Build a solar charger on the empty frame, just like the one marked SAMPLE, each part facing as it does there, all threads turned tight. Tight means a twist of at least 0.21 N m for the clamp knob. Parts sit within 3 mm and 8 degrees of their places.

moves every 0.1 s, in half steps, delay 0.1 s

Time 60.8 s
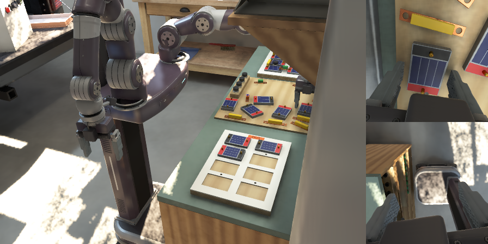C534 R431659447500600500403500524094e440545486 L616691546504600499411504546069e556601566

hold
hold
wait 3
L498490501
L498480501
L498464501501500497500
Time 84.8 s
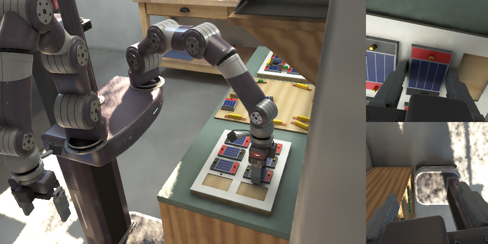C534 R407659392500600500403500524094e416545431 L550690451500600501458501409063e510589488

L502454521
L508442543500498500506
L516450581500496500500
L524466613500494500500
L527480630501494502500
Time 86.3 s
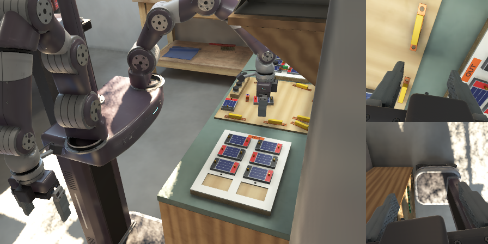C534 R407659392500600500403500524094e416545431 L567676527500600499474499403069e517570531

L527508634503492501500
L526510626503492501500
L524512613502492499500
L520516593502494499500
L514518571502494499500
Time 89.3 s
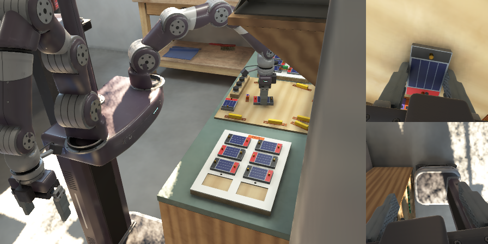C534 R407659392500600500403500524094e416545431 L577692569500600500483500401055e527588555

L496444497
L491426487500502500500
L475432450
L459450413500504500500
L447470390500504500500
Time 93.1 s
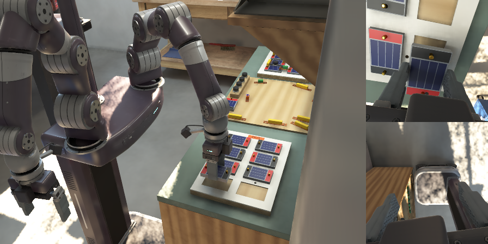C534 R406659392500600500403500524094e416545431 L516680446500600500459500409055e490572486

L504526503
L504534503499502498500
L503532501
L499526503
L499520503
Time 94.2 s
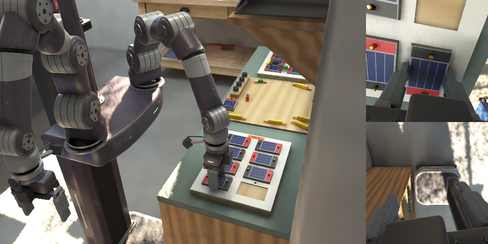C534 R406659392500600500403500524094e416545431 L516689446501600500458500409055e492578483

L500498500
hold
hold
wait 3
L499486503
L501472506500502500500
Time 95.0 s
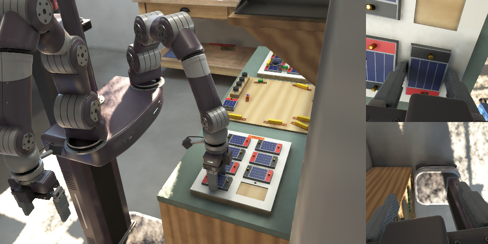C534 R406659392500600500403500524094e416545431 L516690445501600500458501409063e492578483

L503454523500508500500
L507446546500514500506
L515452582500522500500
L522468614501528502500
L524480631503536501500
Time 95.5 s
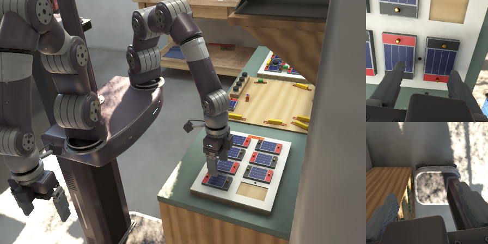C534 R406659392500600500403500524094e416545431 L518679454501600499450500414069e491568492

L523486634503540501500
L523492634502544499500
L524494636504546498500
L525498638504548500500
L524498636504550500500
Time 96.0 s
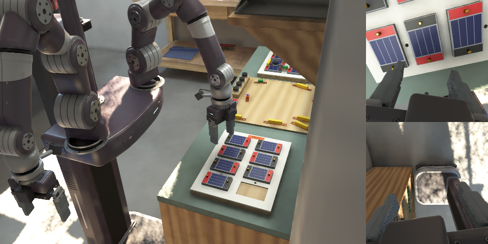C534 R406659392500600500403500524094e416545431 L525676488501600499422500437069e494560511

L524500636504552500500
L524500636504552500500
L524502636504552498500
L525504638504550498500
L525504638504548500500
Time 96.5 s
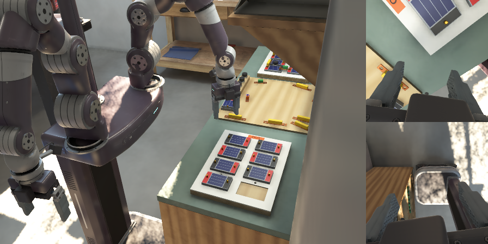C534 R406659392500600500403500524094e416545431 L531676522500600499402500478069e498557529

L524506636504546500500
L521510626504544500500
L520514615504540500500
L516516595504536498500
L513518574504530498500
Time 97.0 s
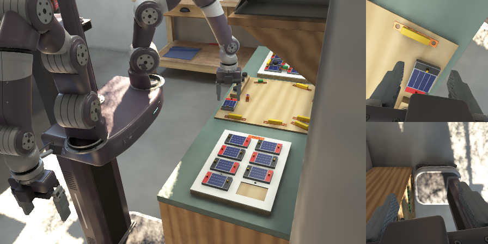C534 R406659392500600500403500524094e416545431 L538678554499600499402500518069e503561547

L507518546504522498500
L504516525503514501500
L503510510
hold
hold
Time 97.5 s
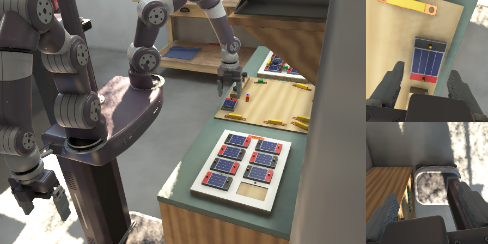C534 R406659392500600500403500524094e416545431 L540682565499600500406499535069e506565554

hold
hold
hold
L499500498
hold
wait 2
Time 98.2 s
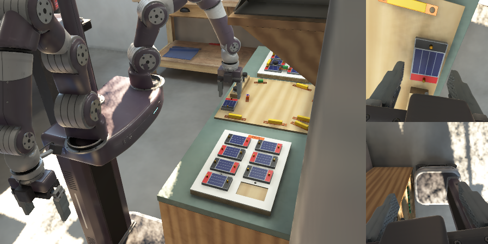C534 R406659392500600500403500524094e416545431 L540683565499600500406499535069e506565553

L498516501499500498500
L498532501
L497540499
L497538499
L498528501
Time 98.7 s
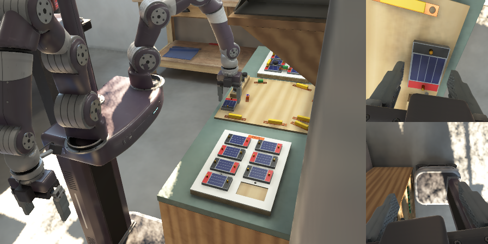C534 R406659392500600500403500524094e416545431 L539689565500600499406500535069e509569555

L500516500502500499471
L500506500
hold
hold
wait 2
L500486500
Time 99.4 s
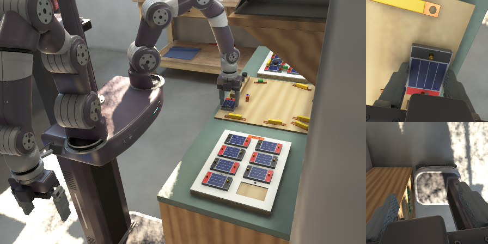C534 R406659392500600500403500524094e416545431 L540692565500600500406500535055e511572555

L499470498
L500444496499498498500
L498428483500494500500
L500432442500486500500
L502452398498478501500
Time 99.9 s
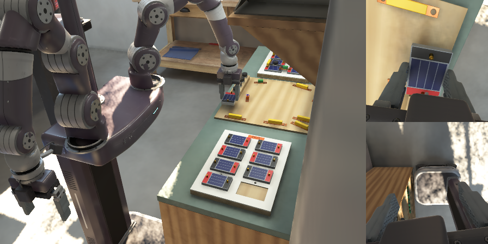C534 R407659393500600500403500524094e416545431 L540682564501600500406501533055e506565552

L503470373498472501500
L504482366496468502500
L503488364496462500500
L503492364496458500500
L503494364496456500500
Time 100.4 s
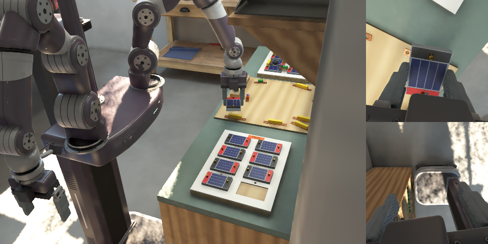C534 R407659392500600500403500524094e416545431 L540675534501600501400501508055e502559535

L503496364496454500500
L503498364496452500500
L503498364496452500500
L503498364496452500500
L503498364496450500500
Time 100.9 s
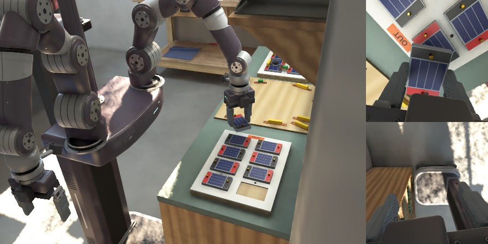C534 R406659392500600500403500524094e416545431 L541674499501600501406501467055e502561517

L503500364496450502500
L501502365496452502500
L501504365496454500500
L502506367497456499500
L502506376497460499500
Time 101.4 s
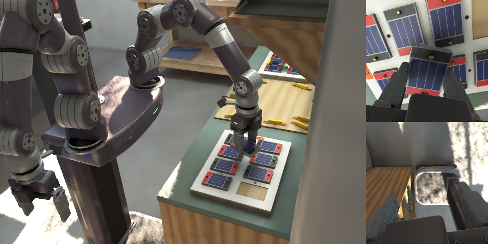C534 R407659392500600500403500524094e416545431 L541674464500600501429501430055e503570498

L503510386497464499500
L502512407496466500500
L501514428497470499500
L500514455497480499500
L499514476497488499500
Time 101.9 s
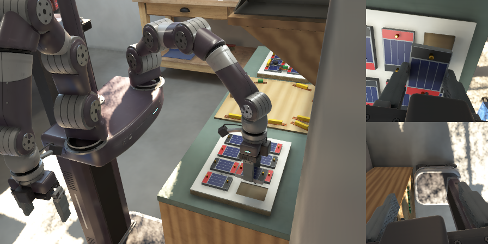C534 R407659392500600500403500524094e416545431 L542677437500600501454501411055e504584483

L500508491
L499502498
hold
hold
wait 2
L498498505
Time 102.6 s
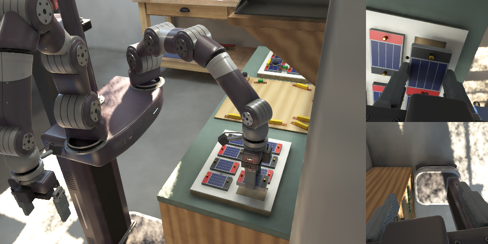C534 R406659392500600500403500524094e416545431 L542680434500600500459500409055e504588481

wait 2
L499496503
hold
L499500503
L499512503
L500526500
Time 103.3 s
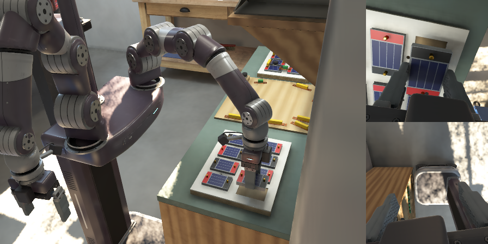C534 R407659392500600500403500524094e416545431 L542680434500600500459500409055e504587481

L500534500
L500534500
L499526503
L499520503
L499512503
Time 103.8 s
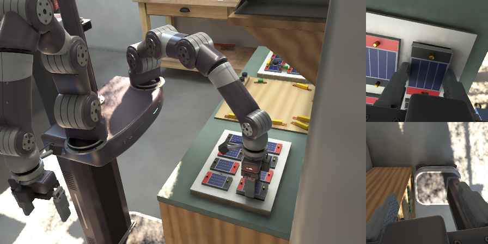C534 R407659392500600500403500524094e416545431 L542688434500600500459500409055e505593480

L499508503
hold
hold
L499498503500500500510
L501498502500500500508
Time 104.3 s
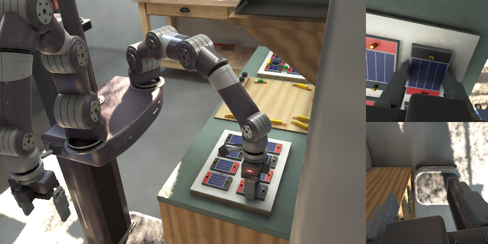C534 R406659392500600500403500524094e416545431 L542690434500600500459500409055e505594479

hold
hold
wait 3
L498484501
L498470505
L500454522500496500500
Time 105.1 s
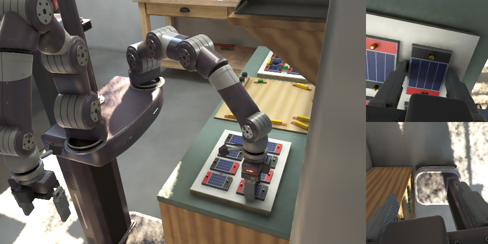C534 R407659392500600500403500524094e416545431 L542689434500600500459500409063e505594479

L502448548500492500475
L507454584500488500500
L507470615500484500500
L509482632500480500500
L510486636501476502500
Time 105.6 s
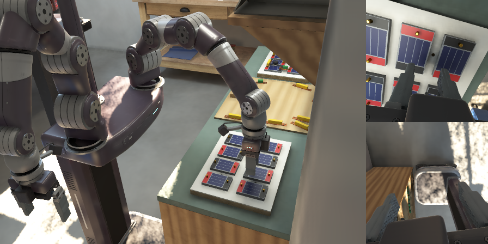C534 R406659392500600500403500524094e416545431 L544678449501600499467500406038e505579490

L511490638501474502500
L510494639503474501500
L510496639503472501500
L509496637503470501500
L509496637503470501500
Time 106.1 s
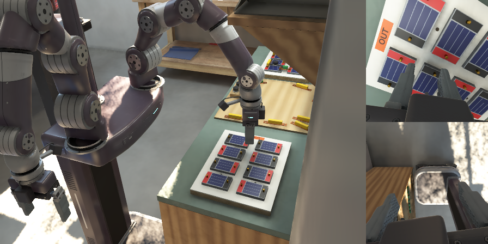C534 R407659392500600500403500524094e416545431 L546676480500600499486499401038e506567509

L511498638503470501500
L511500638503468501500
L510500639503466501500
L509500637502466499500
L509500637502466499500
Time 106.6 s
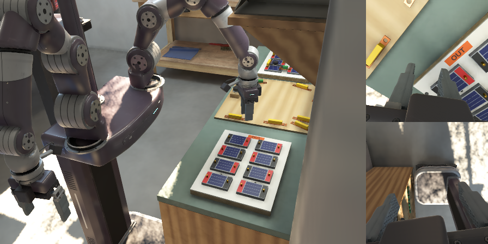C534 R407659392500600500403500524094e416545431 L550676518500600499517499401038e508563527

L510500636503468501500
L510502636503468501500
L510502636503468501500
L511502638503468501500
L509502637503468501500
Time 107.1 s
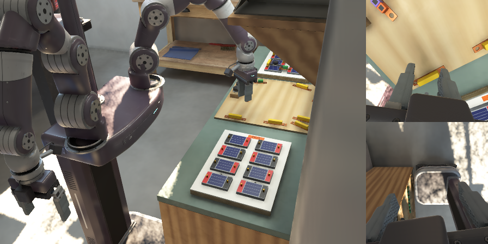C534 R407659392500600500403500524094e416545431 L553676552500600499545499410038e510565546

L509504637502470499500
L510504636502472499500
L509506634503474501500
L508506626503476501500
L509508614504478498500
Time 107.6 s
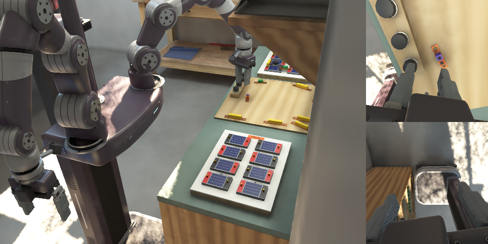C534 R406659392500600500403500524094e416545431 L557677587500600498566499425038e512572565

L508510595504480498500
L504510574503482501500
L503510550503486501500
L501510529502492499500
hold
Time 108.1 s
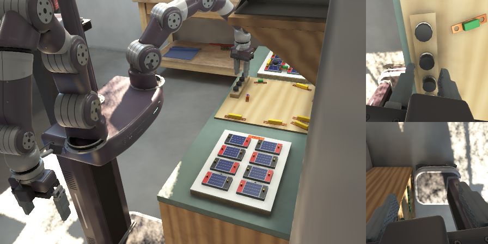C534 R407659393500600500403500524094e416545431 L559680609500600499578500437038e513581577

L499500503
hold
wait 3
L500498496
hold
hold
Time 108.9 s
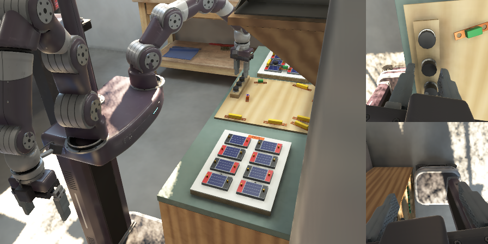C534 R407659393500600500403500524094e416545431 L559681611500600499579500438038e514582577

hold
L501510497
L503522496
L502526495
L501524497503500501500
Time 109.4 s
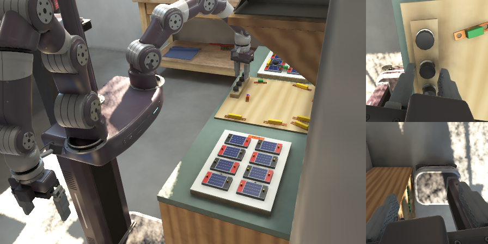C534 R407659393500600500403500524094e416545431 L559684610500600499578500438038e514584578

L499516498
L499510498500500500474
hold
hold
hold
hold
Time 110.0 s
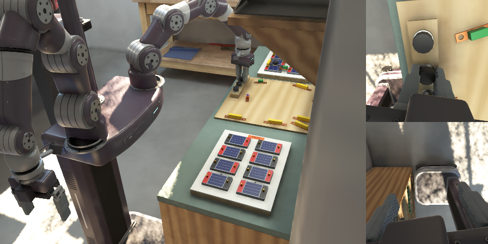C534 R406659393500600500403500524094e416545431 L559687610500600500578500438024e516586578

hold
L499488498
L499472498
L499452498
L498442496500498500500
L496448493500492500500
L496462484500486500500
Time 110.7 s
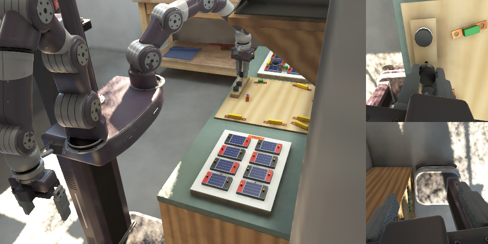C534 R407659393500600500403500524094e416545431 L559679610500600500579500438024e514581576

L493472459498480501500
L487474430498474501500
L481476400500470500500
L477478379500466500500
L474484370498464501500
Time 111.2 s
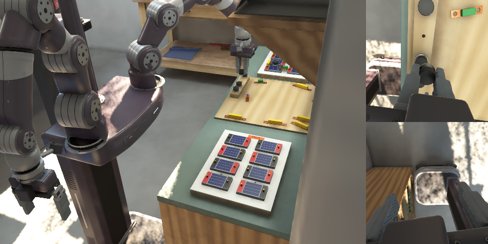C534 R407659393500600500403500524094e416545431 L557671596500600501589500455024e510571568

L474490370498462501500
L474494370498458501500
L474496370496456500500
L474498370496456500500
L474498370497456499500
